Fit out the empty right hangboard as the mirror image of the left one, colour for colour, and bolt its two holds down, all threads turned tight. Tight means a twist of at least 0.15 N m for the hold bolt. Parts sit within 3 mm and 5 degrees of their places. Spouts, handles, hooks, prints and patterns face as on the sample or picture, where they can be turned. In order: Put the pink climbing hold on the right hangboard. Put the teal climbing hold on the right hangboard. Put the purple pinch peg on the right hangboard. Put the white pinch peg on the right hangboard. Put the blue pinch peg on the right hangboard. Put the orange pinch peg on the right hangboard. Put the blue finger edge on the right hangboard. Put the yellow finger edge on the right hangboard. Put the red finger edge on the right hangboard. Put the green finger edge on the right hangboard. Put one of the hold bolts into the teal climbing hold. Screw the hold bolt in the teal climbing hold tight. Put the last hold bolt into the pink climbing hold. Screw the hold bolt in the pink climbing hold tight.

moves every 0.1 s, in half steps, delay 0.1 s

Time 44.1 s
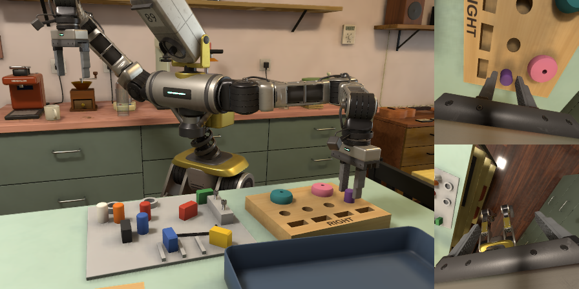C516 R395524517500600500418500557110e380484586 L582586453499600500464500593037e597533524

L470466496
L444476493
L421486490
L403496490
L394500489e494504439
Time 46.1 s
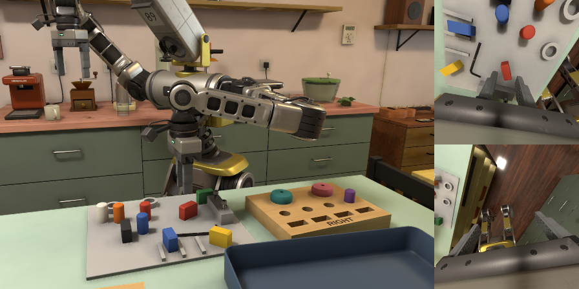C516 R395524517500600500418500557110e380484586 L476582443500600500464500593037e545543452

L391502488
L391500488
L391500488
L396502489
L403502490
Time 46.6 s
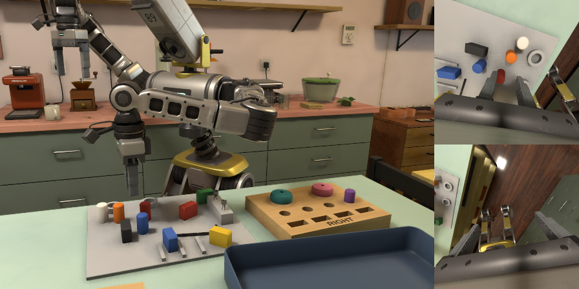C516 R395524517500600500418500557110e380484586 L449582441501600500464500593037e522542448

L424502493
L448500493
L476500496
L493500499
hold
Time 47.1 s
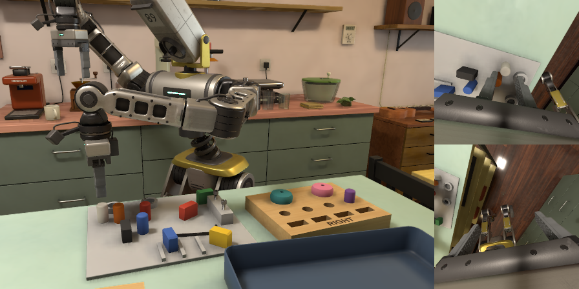C516 R395524517500600500418500557110e380484586 L434582439500600500464500593037e504540450

hold
L503516497
L503530497
L503540497
L501542497
L500536500
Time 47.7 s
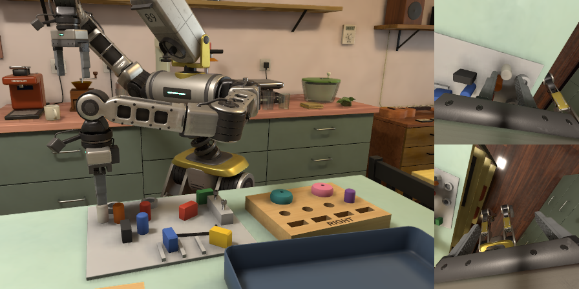C516 R395524517500600500418500557110e380484586 L434589439500600500464500593037e505544450

L501526502
L500514500
hold
hold
hold
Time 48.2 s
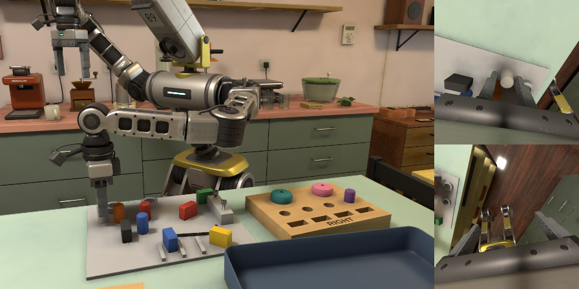C516 R395524517500600500418500557110e380484586 L434594439500600500464500593037e505546450

L500500500500500500463
hold
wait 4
L500490500
L500470500
L500450500
